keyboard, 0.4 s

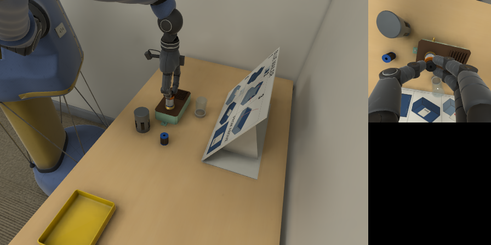R -29 564 752, 0 100 0, 21 0 98, 13, tips 0 -19 175, 15 16 177, -15 18 177. Base. Camera 686, 3 69 72, 100 -5 0

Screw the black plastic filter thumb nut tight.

> a2 w1 e41 x13
